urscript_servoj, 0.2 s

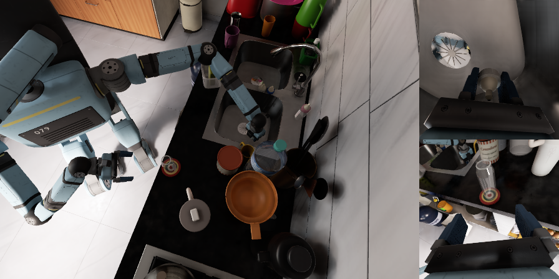R joints 48 2 -60 119 -143 70 18, 418 181 1029, 28 84 -47, 95 -32 0, 94. L joints 85 84 -108 73 -86 64 89, 476 808 801, 4 6 -100, 98 17 5, 39. Torso joints 223. Camera 768 356 1871, -33 19 -92, 47 88 1
servoj([0.8455, 0.0340, -1.0473, 2.0708, -2.4944, 1.2212, 0.3207]) # right
rq_move(0) # right
servoj([1.4793, 1.4701, -1.8913, 1.2812, -1.5082, 1.1214, 1.5567]) # left
rq_move(149) # left
set_torso([0.223])

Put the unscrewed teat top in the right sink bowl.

servoj([0.8463, 0.0335, -1.0466, 2.0708, -2.4935, 1.2222, 0.3210]) # right
servoj([1.4640, 1.4187, -1.9629, 1.2081, -1.4161, 1.0835, 1.5055]) # left
rq_move(176) # left
set_torso([0.221])
